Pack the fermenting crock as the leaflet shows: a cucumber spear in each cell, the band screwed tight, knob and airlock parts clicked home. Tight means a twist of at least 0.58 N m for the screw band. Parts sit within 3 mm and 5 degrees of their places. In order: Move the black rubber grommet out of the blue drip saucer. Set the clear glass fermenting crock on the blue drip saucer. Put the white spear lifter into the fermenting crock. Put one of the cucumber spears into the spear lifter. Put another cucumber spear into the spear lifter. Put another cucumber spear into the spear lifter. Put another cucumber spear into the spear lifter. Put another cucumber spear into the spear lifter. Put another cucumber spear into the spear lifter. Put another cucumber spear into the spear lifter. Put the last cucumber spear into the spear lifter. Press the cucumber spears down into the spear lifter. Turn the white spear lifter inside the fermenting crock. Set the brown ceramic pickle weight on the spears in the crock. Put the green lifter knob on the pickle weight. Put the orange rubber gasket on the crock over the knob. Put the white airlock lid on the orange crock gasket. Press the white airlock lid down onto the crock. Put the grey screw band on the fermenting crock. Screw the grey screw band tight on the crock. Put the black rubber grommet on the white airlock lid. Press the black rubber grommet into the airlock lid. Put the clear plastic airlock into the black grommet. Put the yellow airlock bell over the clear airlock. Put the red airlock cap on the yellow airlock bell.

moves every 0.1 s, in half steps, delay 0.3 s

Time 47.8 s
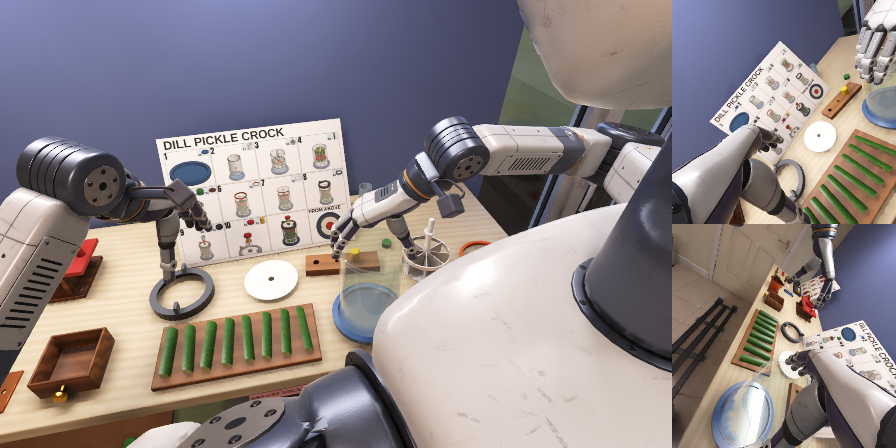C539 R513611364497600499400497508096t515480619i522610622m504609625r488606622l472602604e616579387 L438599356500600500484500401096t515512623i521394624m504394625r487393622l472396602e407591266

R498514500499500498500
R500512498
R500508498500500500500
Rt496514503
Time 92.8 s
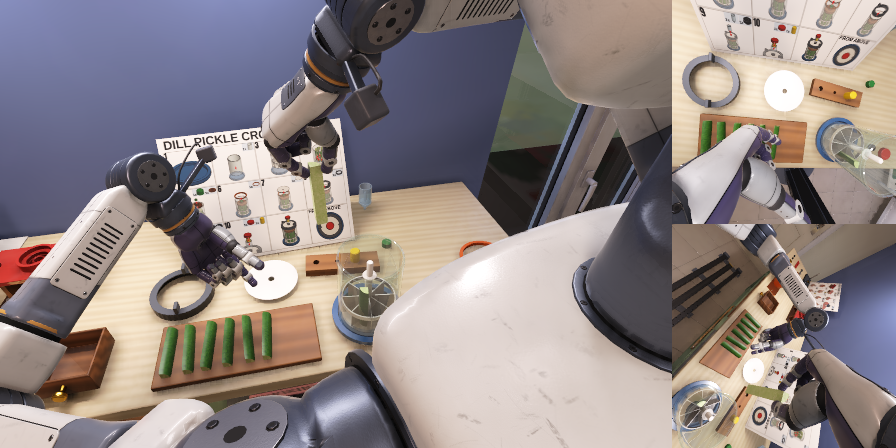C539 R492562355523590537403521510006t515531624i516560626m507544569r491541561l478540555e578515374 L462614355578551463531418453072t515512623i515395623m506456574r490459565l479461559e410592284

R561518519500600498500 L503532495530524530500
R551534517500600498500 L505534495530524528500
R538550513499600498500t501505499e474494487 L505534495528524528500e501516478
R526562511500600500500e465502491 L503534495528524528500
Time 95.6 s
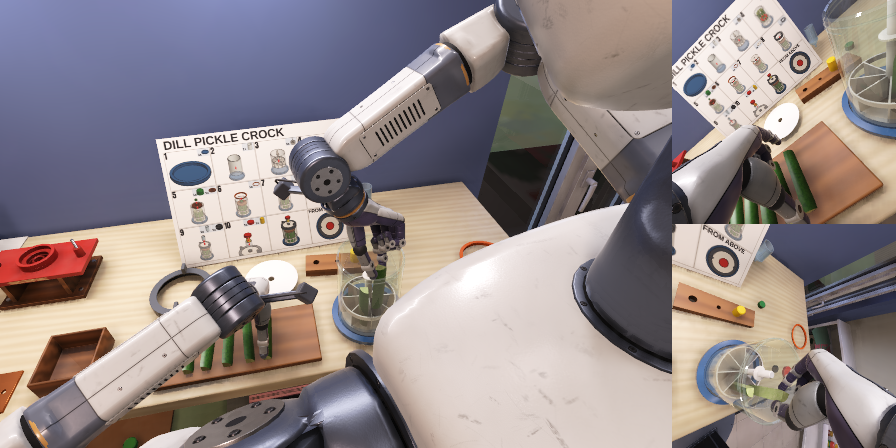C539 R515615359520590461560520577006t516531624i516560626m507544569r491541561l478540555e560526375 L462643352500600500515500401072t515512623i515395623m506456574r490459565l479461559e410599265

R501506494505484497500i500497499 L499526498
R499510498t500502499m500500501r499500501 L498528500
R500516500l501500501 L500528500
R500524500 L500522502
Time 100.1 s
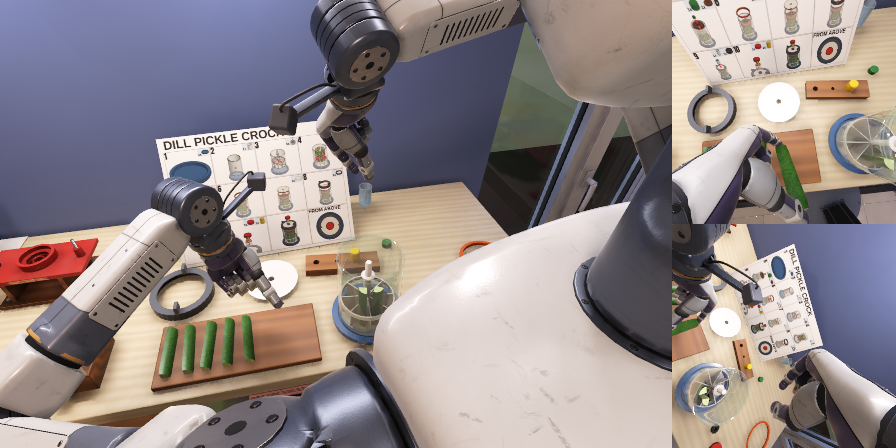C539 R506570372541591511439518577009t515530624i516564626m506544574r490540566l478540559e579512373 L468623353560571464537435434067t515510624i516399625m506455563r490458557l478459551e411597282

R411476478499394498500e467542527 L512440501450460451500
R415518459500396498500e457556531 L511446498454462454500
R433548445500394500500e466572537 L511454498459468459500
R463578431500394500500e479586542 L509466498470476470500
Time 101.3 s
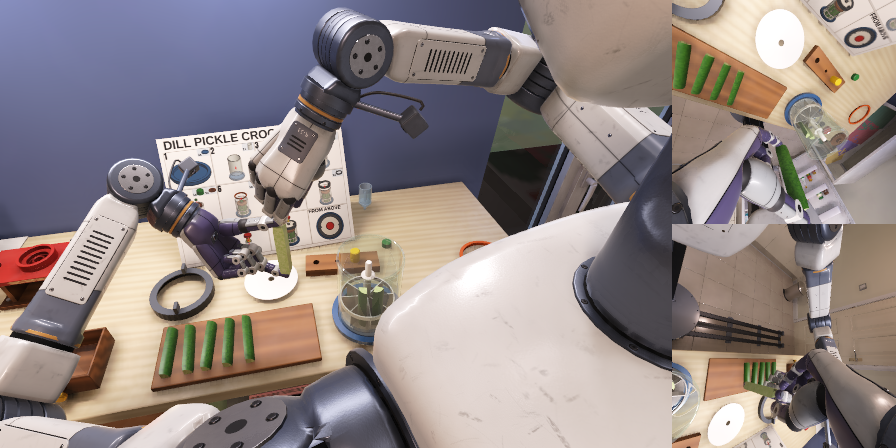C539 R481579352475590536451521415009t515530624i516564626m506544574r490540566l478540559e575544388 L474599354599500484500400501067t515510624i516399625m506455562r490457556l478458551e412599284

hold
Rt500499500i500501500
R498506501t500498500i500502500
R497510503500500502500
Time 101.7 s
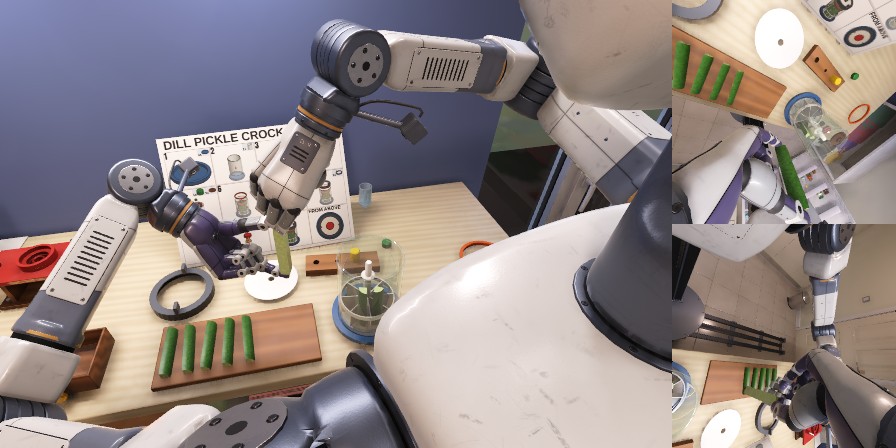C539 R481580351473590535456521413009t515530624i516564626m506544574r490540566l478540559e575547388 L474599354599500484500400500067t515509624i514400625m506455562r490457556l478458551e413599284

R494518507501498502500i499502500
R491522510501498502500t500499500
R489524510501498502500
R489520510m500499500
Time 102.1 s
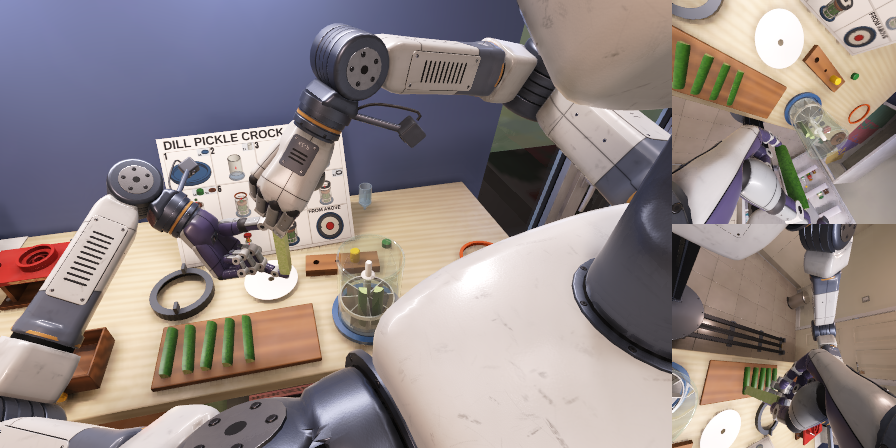C539 R481582351472590535456520413012t515528624i516565625m506544574r490540566l478540559e575547389 L474599354599500484500400500067t515509624i514400625m506455562r490457556l478458551e413599284

R490516508
R492512506 Lt499487503i501514503
hold
hold
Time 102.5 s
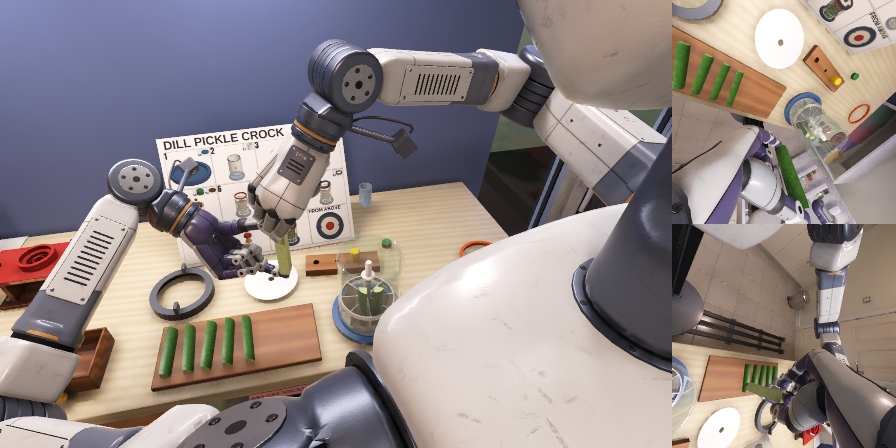C539 R478586353471589535457521412012t515527624i515566625m506544574r490540566l478540559e574551389 L474599354599500484500400500067t515509624i514400625m506455562r490457556l478458551e413599284

hold
Rt500505500i500495500
hold
Rt500505500i501494500
Rt500501499i500498499
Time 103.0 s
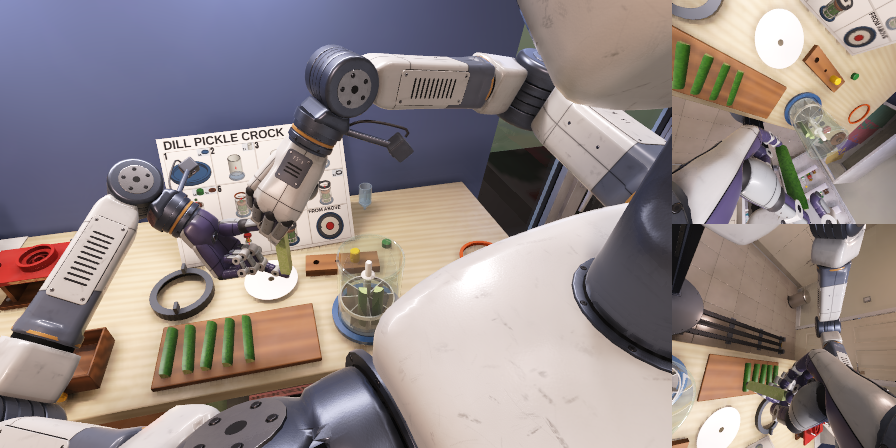C539 R478587354471589535457521412012t515527624i515566625m506543574r490540566l478540559e574551389 L474599354599500484500400500068t515510624i515400625m506455562r490457556l478458551e413599284

Rt500503499i501495499m500500498r500500498l501500499
Rm500500497r500500497l501500498
Rt500504499i500494499m500500497
Rt500504499m500500497r500500497l500500498
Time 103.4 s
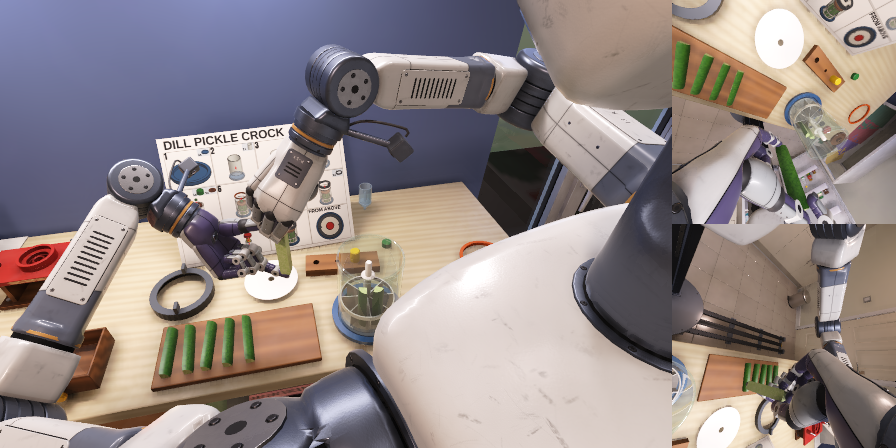C539 R478587354471589535457521412007t515531624i515563626m506543574r490540566l478540559e574551389 L474599354599500484500400500068t515510624i515400625m506455562r490457556l478458551e413599284

Rm500500497l500500498
Ri501495498r500501498
hold
hold
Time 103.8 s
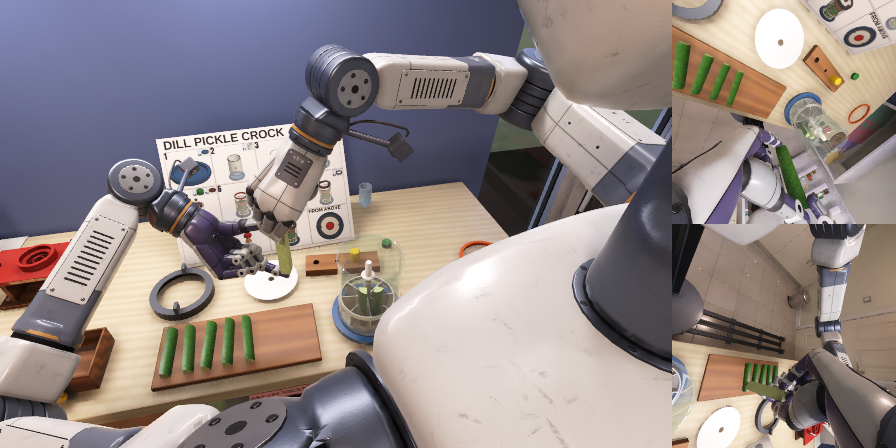C539 R478587354471589535457521412006t515532624i515562626m506544570r490540563l479540557e574551389 L474599354599500484500400500068t515510624i515400625m506455562r490457556l478458551e413599284

L498500500t499493502i500507502
Lt501500500i500500501
L496498501t500502499i500498499
L494498501t500503499i500497499
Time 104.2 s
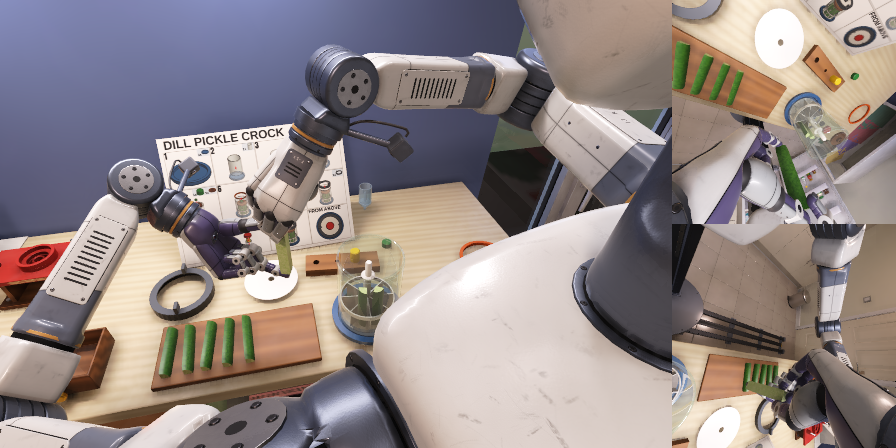C539 R478587354471589535457521412006t515532624i516562625m506544569r490541561l479540556e574551389 L474599354599500484500400500068t515510624i515400625m506455562r490457556l478458551e413599284

L487498501i500496499
R502500500500502500500 L477500503501500502500
R513498499500506500500 L453506507505504505500i500496499m500500502r500501501l500501501
R525494498500514500500 L434514510511510513500t500499500i500499499m500501506r500503503l500500503
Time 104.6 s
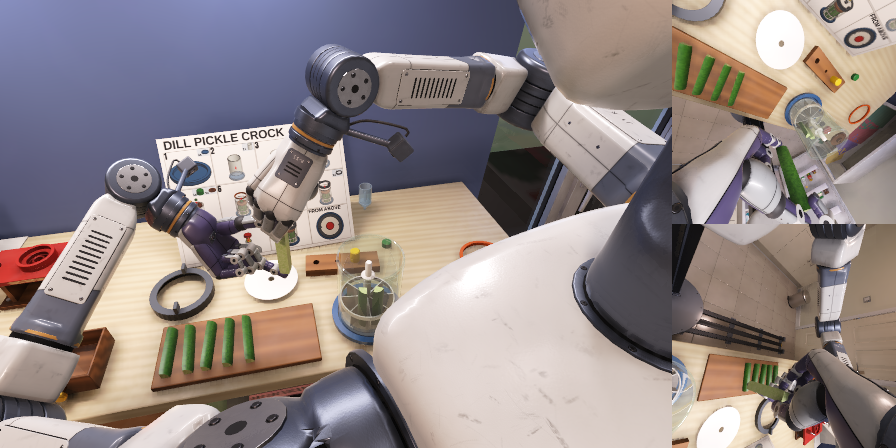C539 R478587354471589535457521412006t515532624i516561625m506543569r490541561l479540556e574551389 L473599354599500484500400500072t515513623i515397625m506455562r490457556l478458551e412599284

R533484500500538500500 L441524506523520524500m500502507r500502506l501502505e489468503
R538472505500566500500 L459534500533528533500m500501507r500501504l501501503e486462499
R544464507502588500500 L474540496538532538500i500497499m500500506r500500503l501503504e487470495
R550466508502598500500 L481540493538530538500r500500502l501501503
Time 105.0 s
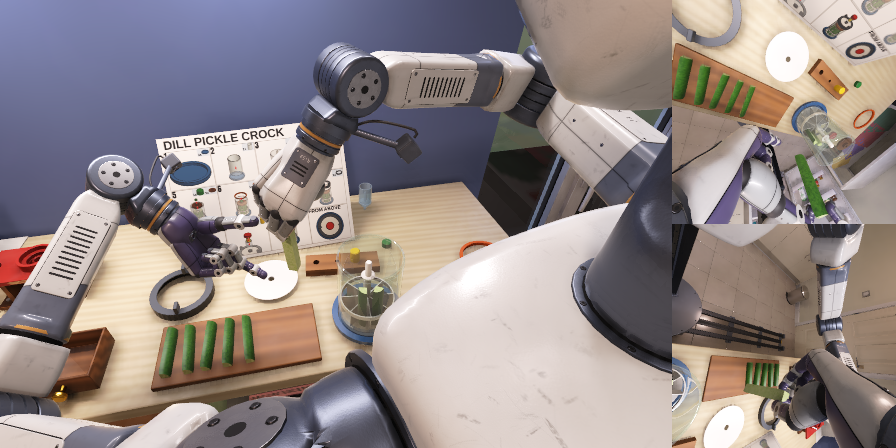C539 R482586354475589539447521418006t515532624i516561625m506543569r490541561l479540556e578549389 L462602356597510478508401492071t515512623i515397625m506456568r490460559l478459554e411595284

R552474513500604500500 L481540493538530538500r500500502
R555484518500606502500t501504499i500497499r500500499l500501499e508424469 L481540493538530538500m500500501r500500502
R559494521500606500500e500430467 L483542494538532538500r500500502l500500501
R561498519502606500500 L485542492538532538500r500500502l500500501
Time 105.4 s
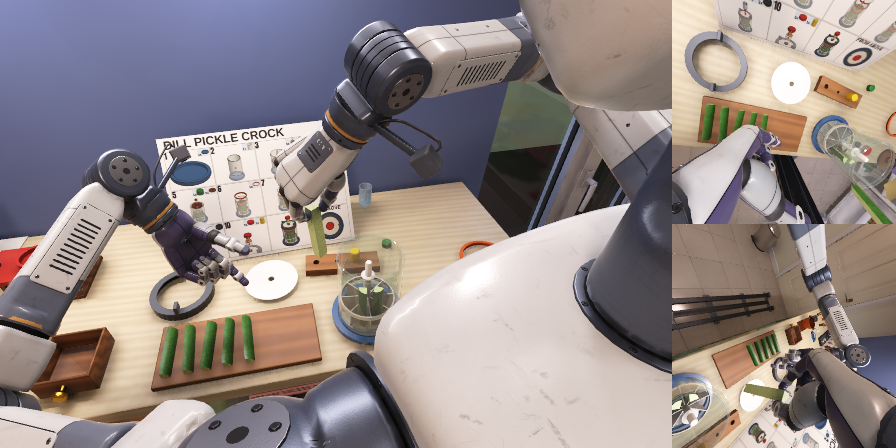C539 R491580356499588547412521458006t515532624i516561625m506543569r490541561l479540556e582537387 L458610354586537466526409467071t515512623i515396624m506457573r490460563l479461558e409592284

R563500520502606499500 L486542490538530538500r500500502l500500501
R563500522500606498500 L486542490538530538500
R562504524500606498500e487466476 L486544490538532538500
R558510523500606498500e484472480 L486544488538532538500e496506448
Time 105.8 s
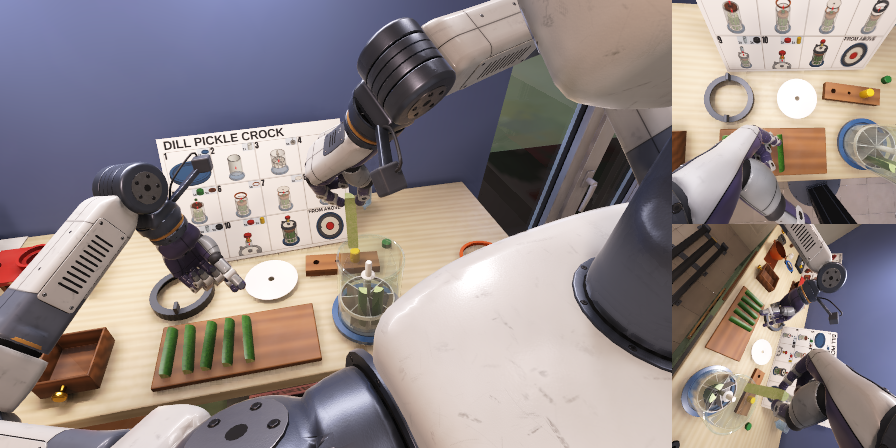C539 R504579359529589536406520527005t516532624i515561625m506543569r490541560l478541555e583523381 L454619353565567463537430439071t515512623i515396624m506457574r490460565l479461559e408591279

R541532516500606498500e468466472 L486544488540530539500
R522558512499600498500e450482477 L487544486538530538500
R507594506501570496500e443514496 L487544486537528536500
R501620502500536498500e444546517 L486542488533526533500
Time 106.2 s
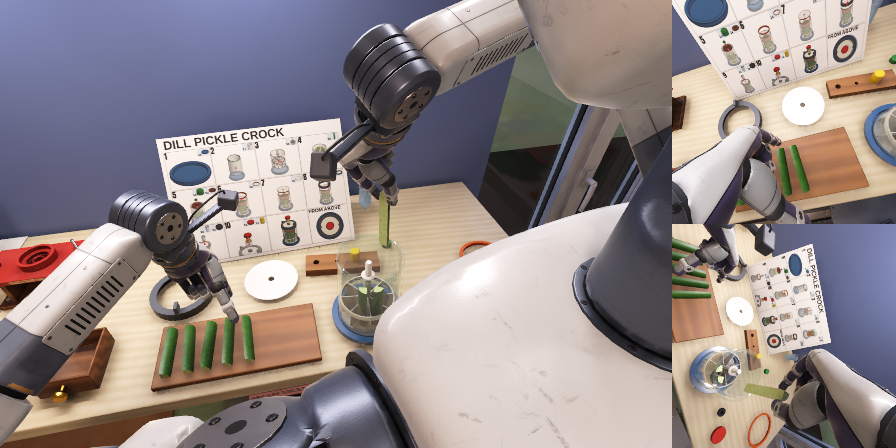C539 R517580363546589508447520582005t516532624i515561625m506543569r490541560l478541555e581517376 L450629351537589472536459416071t515512623i515396624m506457574r490460566l479461559e407591270

R500626502500512500500e454566530 L490538491528524528500
R500612500e464568530 L493532494523520522500
R502584499 L495530495517512514500
R500554498500500500500 L497524495510506509500
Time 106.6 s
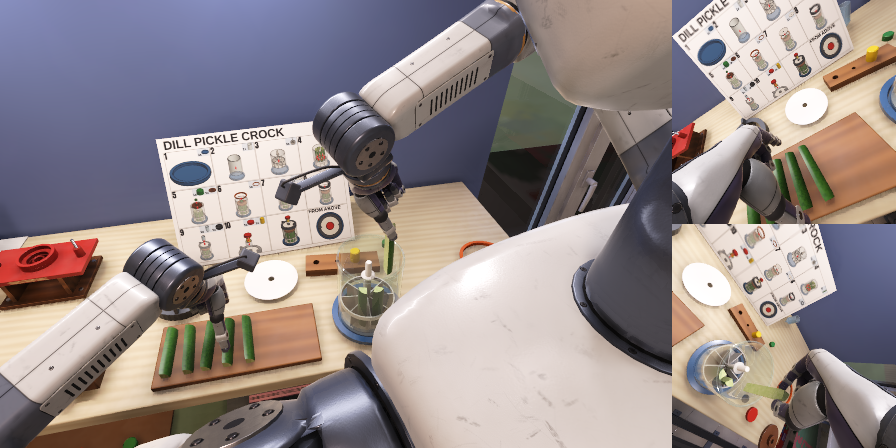C539 R518599363546588488486521597005t516532624i515561625m506543569r490541560l478541555e572518375 L446638349510599491525488404071t515512623i515396624m506457574r490460566l479461559e407590258

R498524500 L499514498
R498508500
L500502500
hold
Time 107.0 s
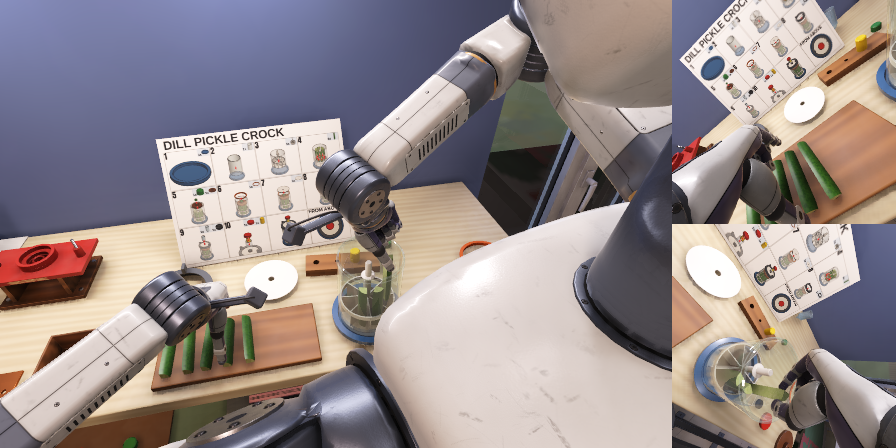C539 R519614363546588487486521597005t516532624i515561625m506543569r490541560l478541555e566529380 L444643349500600500517500401071t515512623i515396624m506457574r490460566l479461559e407589252

hold
R500500500
L500500500
hold
hold
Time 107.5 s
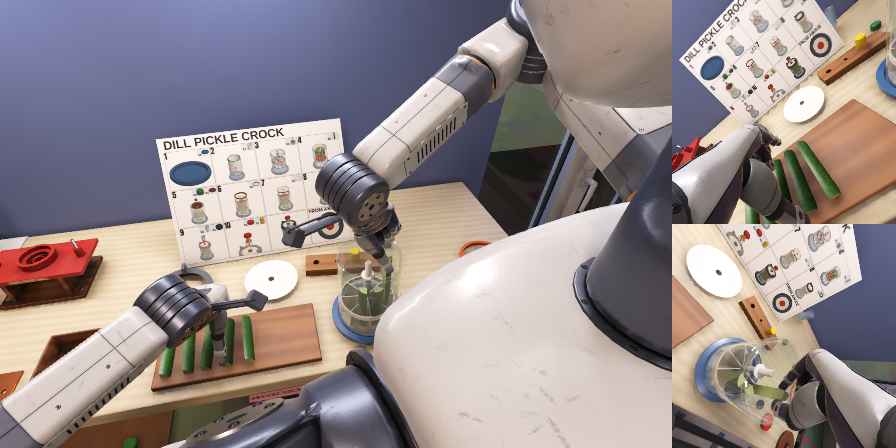C539 R518615363546588488486521597005t516532624i515561625m506543569r490541560l478541555e565530380 L444643349500600500517500401071t515512623i515396624m506457574r490460566l479461559e407589252

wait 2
R502500499504498501500 L500508500
R502500499506496499500t499503500i500497500 L500516500
R503502497508494500500r500500501l501499501 L500526500
R503502497508494500500t499502500i500498500m500500501 L500530500
R502506499506496499500t500502499 L500528500
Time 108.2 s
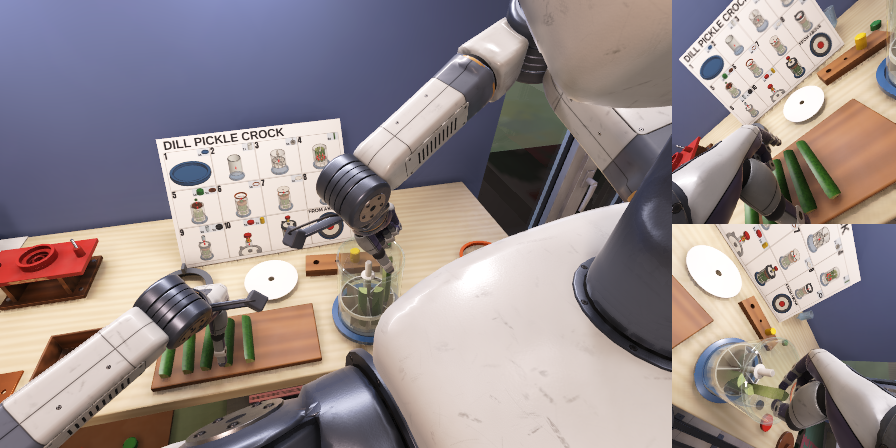C539 R519615363546588489486519597005t516532624i515561625m506543569r490541560l478541555e565529380 L444644349500600500517500401071t515512623i515396624m506457574r490460566l479461559e407590252

R500510500r500500501l500500501 L500522500
R500518500m500500501 L500514500
R500522500
R500530502t500501500r500500501
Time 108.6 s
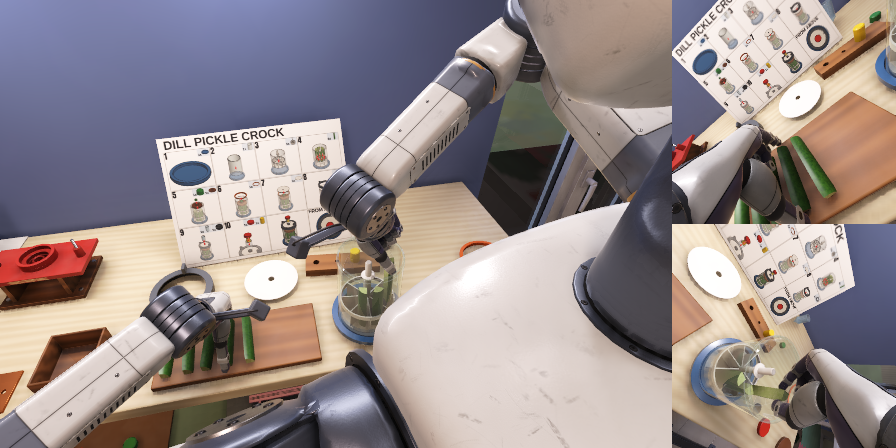C539 R519616363546589495482515597005t515532624i515562626m506543569r490541561l479540556e564529379 L444650349500600500517500401071t515512623i515396624m506457574r490460566l479461559e408592252

R498534501m500500501
R498536501
R498536501t500502500l500500501
R500530500
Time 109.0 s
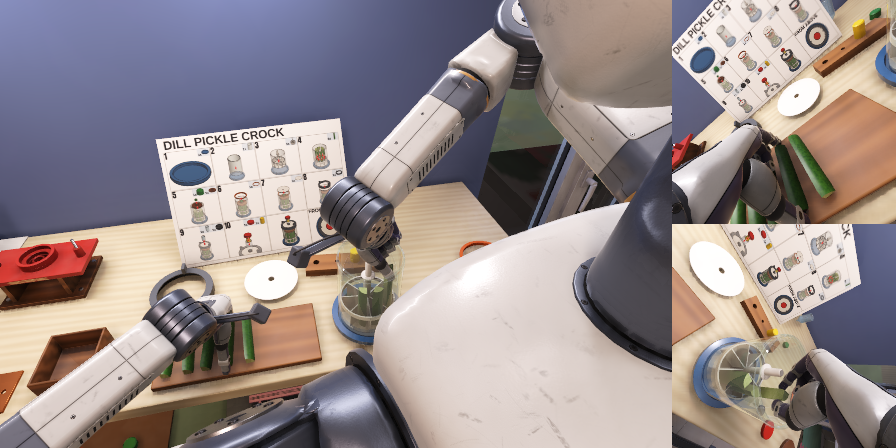C539 R519621363546588495483515597005t515532624i515562626m506543570r490541562l479540556e562531380 L444651349500600500517500401072t515512623i515395624m506457574r490460566l479461559e408592252

R500524500
R500516500t500503499i500497499
R500512500
hold
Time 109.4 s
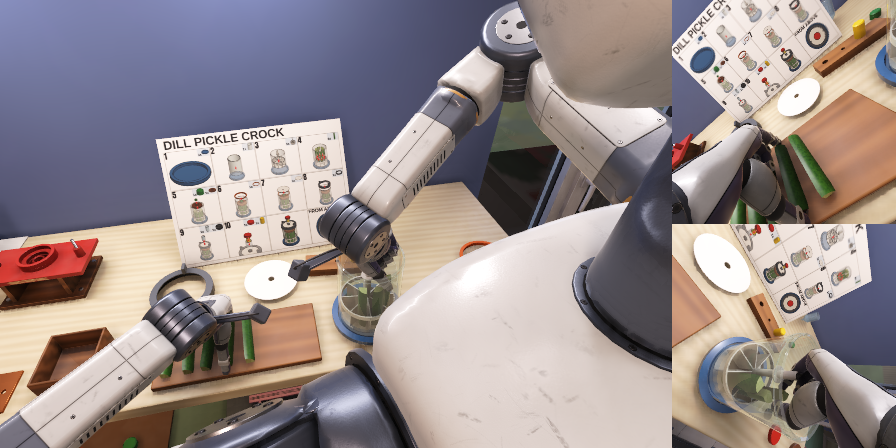C539 R519628363546588495483515597005t515532624i515562626m506543571r490541563l478540557e559536381 L444651349500600500517500401072t515512623i515395624m506457574r490460566l479461559e408592252

hold
hold
hold
hold
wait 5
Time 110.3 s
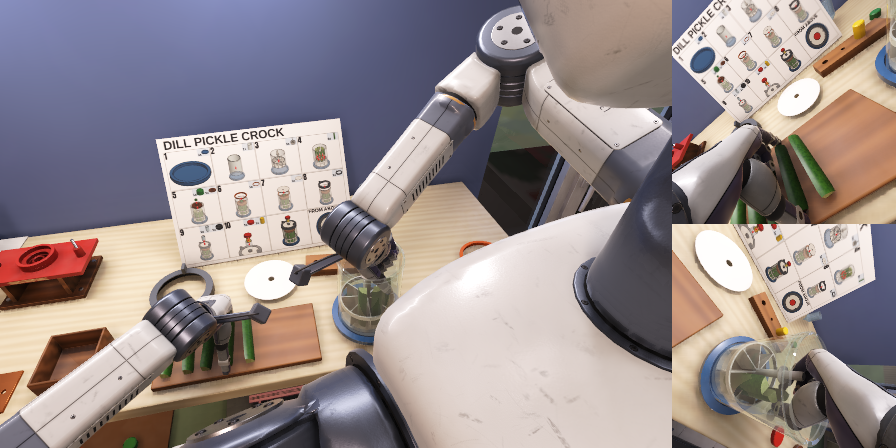C539 R519629363546589495483515597005t515532624i515561625m506543571r490541563l478540557e559537381 L444651349500600500517500401072t515512623i515395624m506457574r490460566l479461559e408592252

hold
hold
hold
hold
hold
hold
hold
Rt501502500
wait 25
Ri500498500 Lt500496502i500502501
Rt500501500i500499500 Lt500489502i500505502
Rt500499500i500501500
Rt500498500i500502500 Lt500495501i500503501
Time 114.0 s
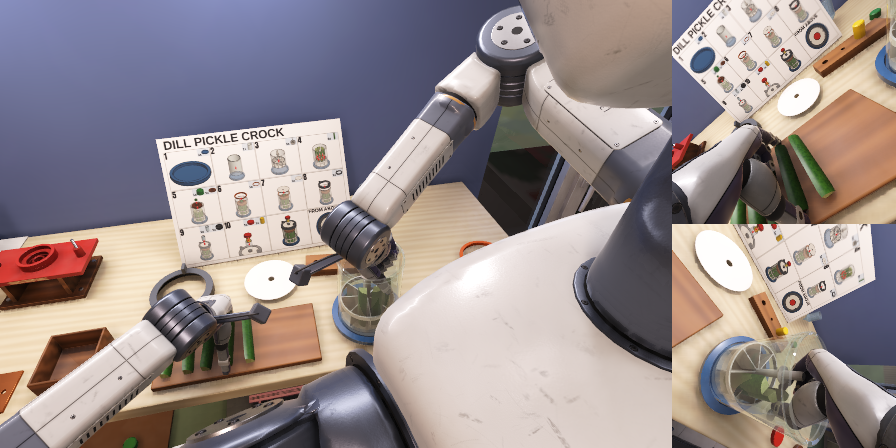C539 R519629363546589495483515597005t515532624i515561625m506543571r490541563l478540557e559537381 L444651349500600500517500401072t515512623i515395624m506457574r490460566l479461559e408592252

Rt500498500 Lt500492502i500508502m500500499r500500499l500500499
Lt500487503i500512503m500500497r500500497l501500497
Rm500500501r500500501l500500501 L500500500t500486503i500513503
R500490500m500500502r500500502e501488496 L500490500t500486503i500512503m500500497r500500497
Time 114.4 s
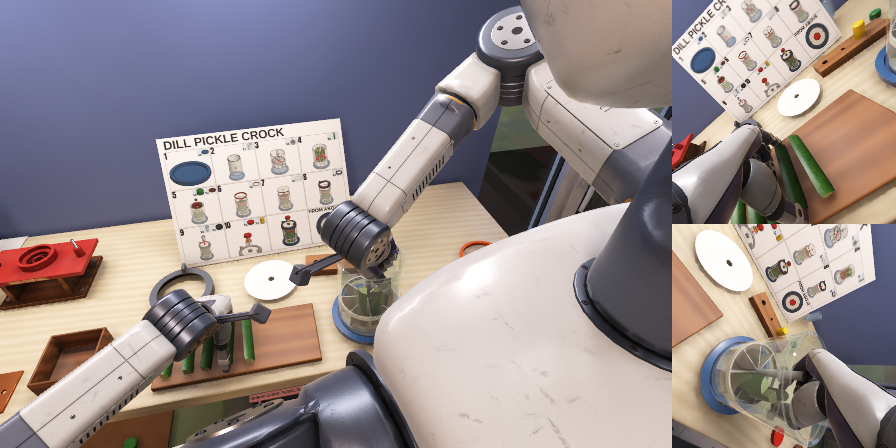C539 R519629363546589495483515597007t515531625i515562626m506543571r490541563l478540557e559537381 L445651349500600500517500401067t515509623i515397624m506457574r490460566l479461559e408592252

R500476500m500500502l500500501e506478493 L500478500498500500500m500500497r500500497l501500497
R498448500500498500500m500500502l501500501 L505460503490492489500i500512503m500500497
R499420498500496500500r500499501 L515446508477482478500m500500497r500500497
R489406495500472500500 L526436513465470465500m500500497r500500497l500500498
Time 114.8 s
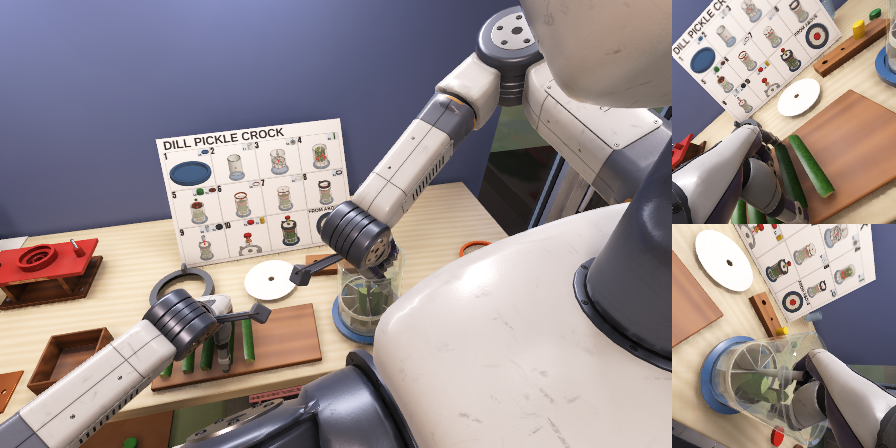C539 R519628363546588495483515597008t515530625i515563626m506543572r490541564l478540558e559535380 L445650349500600500517500401066t515508624i515397625m506457570r490460563l479461557e408592252

R476408488498436500500m500500501l500499501 L535432515455464456500
R467416484498410500500r500500501e548448487 L538432513450460451500m500500497r500499498l500499498
R464424481498400500500e557458493 L538432513449460448500
R464428481500398500500e567470502 L538434511447458448500
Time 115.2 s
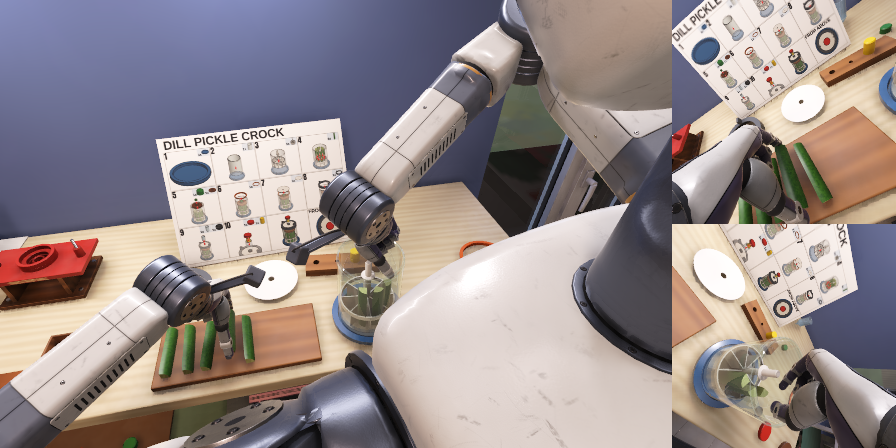C539 R518615363546589498476515596009t515530625i515564626m506543574r490540565l479540559e563528379 L447641350514598488527485405066t515508624i515397625m506456567r490460560l480461554e407592259

R464430481500396500500e576486510 L538436511447458448500m500499498r499499499l500499499
R463434483498396500500e577502515 L538436511447458448500
R459440482498398500500e571516520 L539438510449460448500
R455450481498398500500e558528523 L539438508449460448500m500499500r500499499l500499499
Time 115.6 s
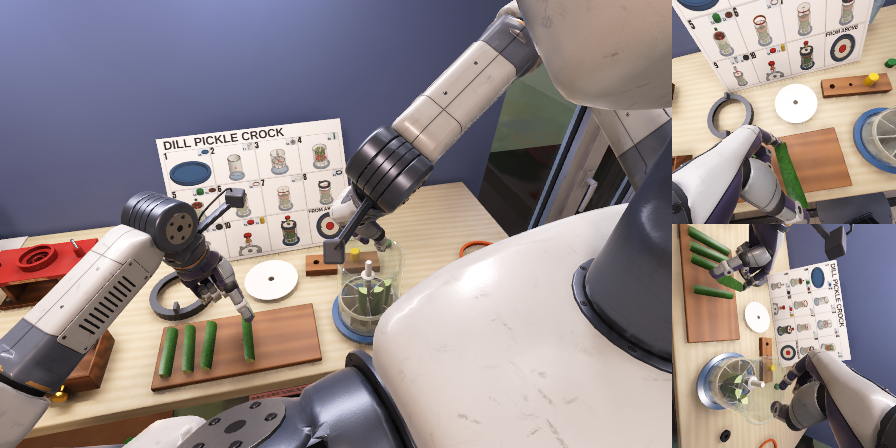C539 R510597360537588529418516555008t515530625i515564626m506543574r490540566l479539560e578519377 L458625351557575466538439431066t515508624i515397625m506456564r491459558l479460552e409595277

R451458480498398500500e541538525 L538440505448460450500
R447466481498398500500 L536442505452462453500
R443474482498398500500 L534448504457466457500r500498499
R440484483498402500500 L528460503467472465500
